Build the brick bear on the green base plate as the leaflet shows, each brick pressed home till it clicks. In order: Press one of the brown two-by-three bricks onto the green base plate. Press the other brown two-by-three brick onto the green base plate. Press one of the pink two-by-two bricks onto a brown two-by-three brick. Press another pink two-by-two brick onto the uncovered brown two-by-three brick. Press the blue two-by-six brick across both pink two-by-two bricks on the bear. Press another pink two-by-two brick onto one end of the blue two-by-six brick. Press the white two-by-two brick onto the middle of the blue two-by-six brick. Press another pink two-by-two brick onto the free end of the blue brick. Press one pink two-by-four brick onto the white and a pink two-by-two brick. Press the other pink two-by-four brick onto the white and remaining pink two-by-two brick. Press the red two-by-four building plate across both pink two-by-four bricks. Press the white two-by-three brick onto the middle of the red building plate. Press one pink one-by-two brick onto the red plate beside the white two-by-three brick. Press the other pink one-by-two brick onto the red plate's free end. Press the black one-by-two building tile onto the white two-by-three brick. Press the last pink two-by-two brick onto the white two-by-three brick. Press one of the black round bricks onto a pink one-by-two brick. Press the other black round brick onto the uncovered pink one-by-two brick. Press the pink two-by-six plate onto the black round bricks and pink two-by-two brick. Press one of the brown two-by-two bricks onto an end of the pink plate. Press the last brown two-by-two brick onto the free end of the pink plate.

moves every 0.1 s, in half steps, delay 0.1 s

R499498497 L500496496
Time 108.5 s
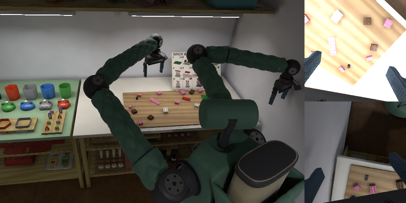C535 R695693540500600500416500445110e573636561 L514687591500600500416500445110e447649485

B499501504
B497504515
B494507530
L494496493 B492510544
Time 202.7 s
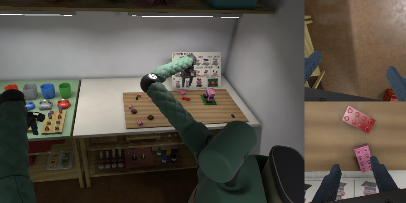C535 R581746654500600499407500463050e512679550 L383687430500600499482499402110e440653318

R484540507502494501500e495530502
R495526502502496501500e499522504
R501512498
hold
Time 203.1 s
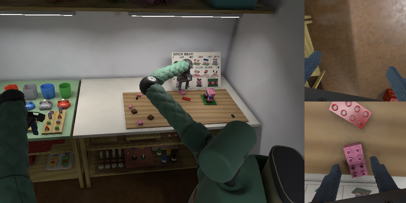C535 R577754656500600500409500459050e511683550 L383687430500600499482499402110e440653318

hold
hold
R500512500
R500526500
R500530500
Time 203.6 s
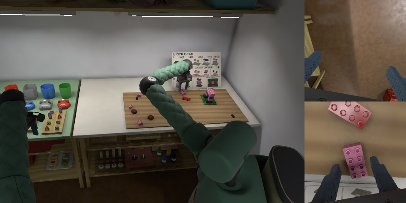C535 R577756656500600500409500459050e511684550 L383687430500600499482500402110e440653318

R501524498
R503512499500498500500
hold
R501496496
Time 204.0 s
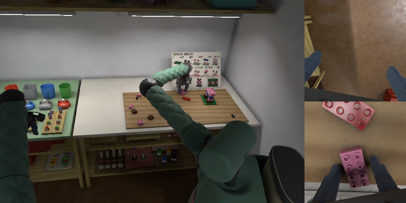C535 R577762656500600500409500458050e511687551 L383687430500600499482499402110e440653318

R501496496500500500460
R501496498500500500460
R503496499500500500460
R503496499500500500490
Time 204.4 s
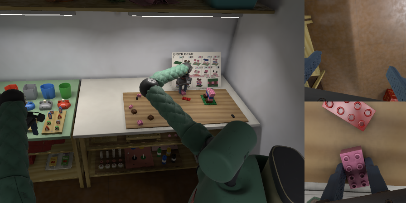C535 R577762656500600500409500458031e511687551 L383687430500600499482500402110e440653318

R501496496500500500490
R501496496500500500490
hold
hold
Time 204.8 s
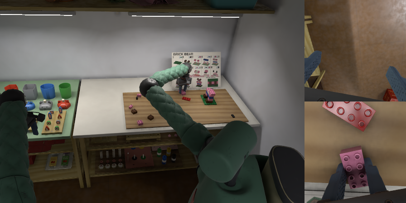C535 R577762656500600500409500458031e511687551 L383687430500600499482499402110e440653318

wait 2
R505482498500502500500
R510464496500504500500
R530444490502508501500e509482504
R551432486502512501500e517476507
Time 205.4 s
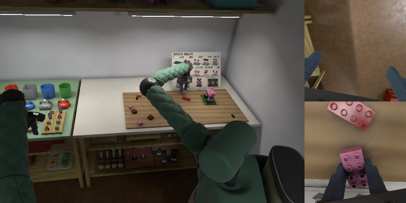C535 R578757656500600500408500460031e511686551 L383687430500600499482499402110e440653318

R570426481499514502500e527476513
R578430478500516500500e528482516
R585436476500518500500e530486516
R585440476500516500500e534488518
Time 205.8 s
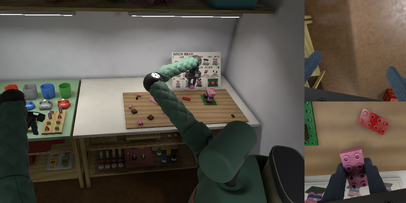C535 R593743652500600501404500470031e516679553 L384686430500600499482500402110e440653318

R590444474498516499500e537490519
R592448475500516500500e539492520
R592458475500516500500e541496521
R587470477500514500500e541500521
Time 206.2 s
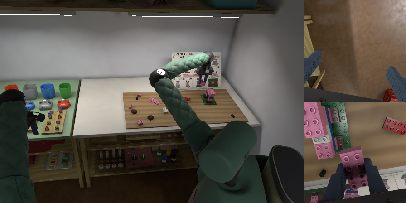C535 R613732647500600500402500482031e524674557 L383687430500600499482500402110e440653318

R568490480500512500500
R545508486500508500500
R523518492
R508518497
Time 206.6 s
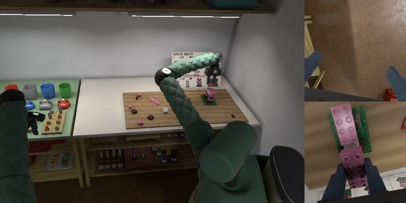C535 R625731644500600500401500490031e532674561 L383687430500600499482500402110e440654318

R501510496
R501502496
hold
R503496499500502500500
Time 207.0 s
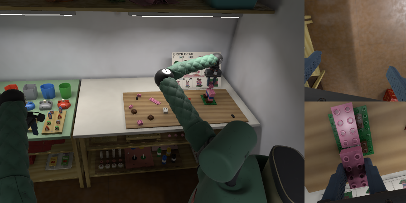C535 R626734643500600500401500490031e532675561 L383687430500600499482499402110e440654318

hold
hold
R503504499501500498500
R502510501
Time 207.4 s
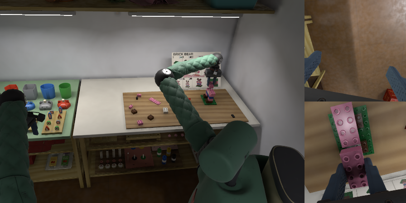C535 R626734644500600500400500491031e532676561 L383687430500600499482499402110e440654318

R500516500
R501516496
R502516494
R501512496
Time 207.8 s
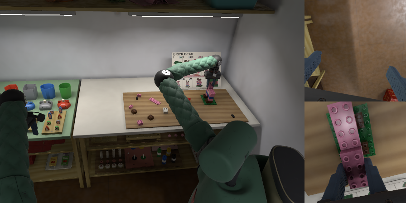C535 R626738644501600500400501491031e532677561 L383687430500600499482499402110e440654318

R501508498
R503504499
R503502499
hold
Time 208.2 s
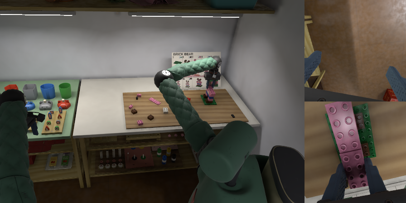C535 R626740644501600500400501491031e532678562 L383687430500600500482500402110e440654318

hold
R503506499
R501510498
R501514498
R501520498
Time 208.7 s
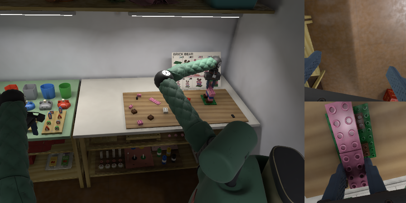C535 R626740644501600500400501491031e532678562 L383687430500600500482500402110e440654318

R503520499
R503522497500500500500
R503524497
hold
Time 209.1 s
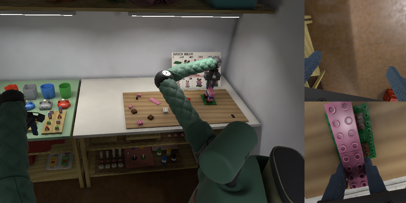C535 R626741644501600500400501490031e532679562 L383687430500600500482500402110e440654318

hold
R503510499
R503500499500500500514
R501498498
R501496496
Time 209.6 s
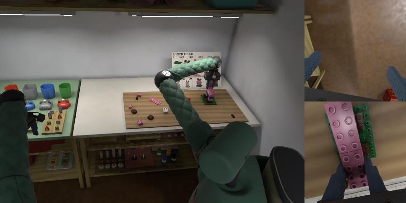C535 R626741644501600500400501490034e532679562 L383687430500600499482499402110e440654319

hold
R500488494
R501478496
R501466498500498500505e499490497
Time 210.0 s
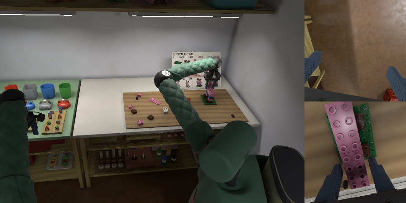C535 R626740644501600500400501491045e531679562 L383687430500600499482499402110e440654318

R498454499500494500500
R493450497500488500500
R475454492500476500500
R457462489500468500500
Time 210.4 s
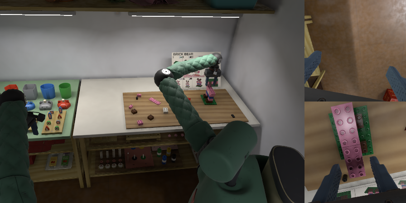C535 R625732644501600500401501486050e531675561 L383687430500600499482499402110e440654318

R445478486500464500500
R439494486500462500500
R439506486500462500500
R441514487500462500500e452496470
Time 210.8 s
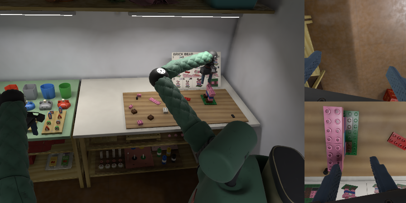C535 R613728641501600500408501461050e523672555 L383687430500600499482500402110e440654318

R441520487499462502500
R443524486499464502500
R447528487500464500500
R447534487500462500500
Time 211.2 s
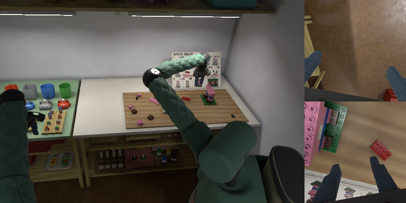C535 R601733639500600500423500437050e514670549 L383687430500600499482499402110e440654318

R451536489500464500500
R454540490500464500500
R461544491499462502500
R467548491499464502500e481510488
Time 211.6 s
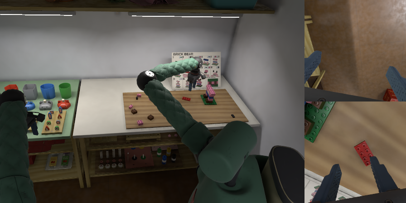C535 R589741637501600500443501418050e506672544 L383687430500600499482499402110e440654318

R478544491500470500500
R487536495500476500500
R494528498500484500500
R499518497500492500500
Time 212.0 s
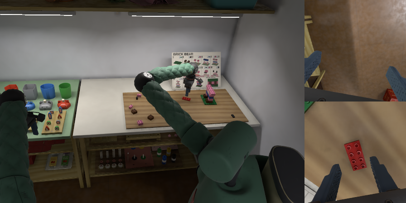C535 R584751635500600500464500407050e504673542 L383687430500600499482499402110e440653318

R501508496
hold
hold
hold
R500506500
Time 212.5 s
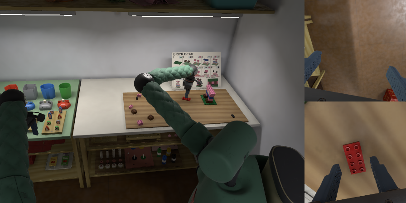C535 R583754635500600500467500406050e503674543 L383687430500600499482499402110e440653318

R500516500500498500500
R500526500
R501528498
R503522499
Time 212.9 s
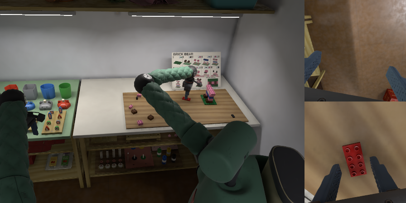C535 R583758636500600500468500405050e503676543 L383687430500600499482499402110e440653318

R503514499
R501506498
hold
hold
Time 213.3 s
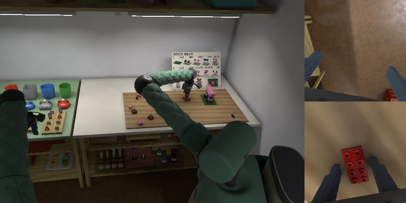C535 R583763636500600500468500405050e504678544 L383687430500600499482499402110e440653318

R501496496502500501460
R501496496502500501460
R503496499500500500460
R503496499500500500469
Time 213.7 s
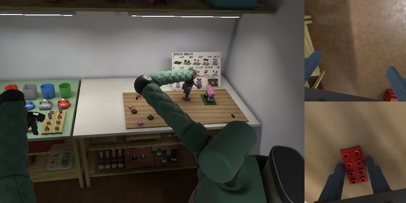C535 R583763635500600500468500405031e503677544 L383687430500600499482499402110e440653318

hold
hold
hold
hold
R501482498500502500500
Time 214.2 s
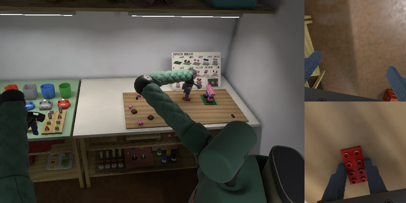C535 R583763636500600500468500405031e503678544 L383687430500600499482499402110e440653318

R503466499500506500500
R507452499500516500500
R514446497499526502500e503488499
R522440498499532502500e507488503
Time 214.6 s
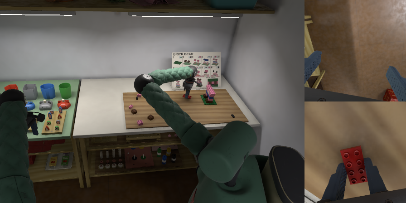C535 R584756636500600500460500408031e503676543 L383687430500600499482499402110e440653318

R529440499500534500500e509494506
R535440499500536500500e510496506
R542444498500538500500e515498510
R548450498500536500500
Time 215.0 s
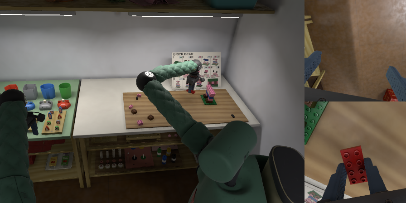C535 R590743636500600500438500422031e506672544 L383687430500600499482499402110e440653318

R550454499500536500500
R555458498500536500500
R556460499500536500500
R559466498500536500500
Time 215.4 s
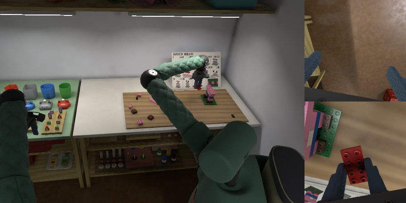C535 R601735636500600500419500441031e512671548 L383687430500600499482499402110e440653318

R564470498500536500500
R565476498500536500500
R565482498500536500500e536506523
R564490498500534500500
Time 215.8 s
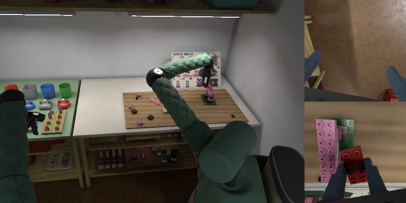C535 R615729636500600500406500466031e520672553 L383687430500600499482499402110e440654318

R559498498502532501500
R546512497502528501500
R529522497500520500500
R513524499501512498500
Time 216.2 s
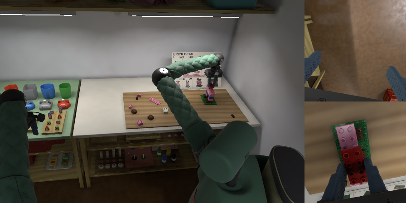C535 R625731636499600500401499488031e528673558 L383687430500600499482500402110e440654318

R505520498
R501510496500500500500
hold
hold
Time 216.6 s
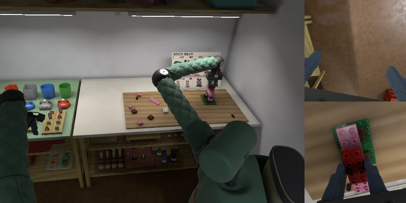C535 R626735636500600500400500491031e528675559 L383687430500600499482499402110e440654318

R503498499
R502498501501498498500
R502500501
R501502498500500500500
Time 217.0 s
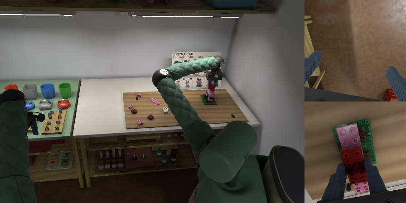C535 R627735636501600500401501490031e528675559 L383687430500600499482499402110e440654318

R501504496
R501502498
R501500498
hold
hold
